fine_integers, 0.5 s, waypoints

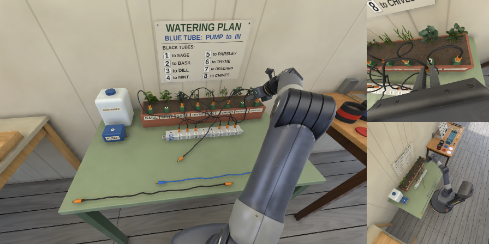R 664 -284 185, 62 18 -76, 27 -96 -1, 11. Base. Head -6 41. Camera 25 144 609, 75 -7 -66, -10 -100 0
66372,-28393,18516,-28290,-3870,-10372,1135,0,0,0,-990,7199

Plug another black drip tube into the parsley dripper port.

70233,-27972,16916,-28121,-2911,-11519,0,7,-3,4,-984,7202
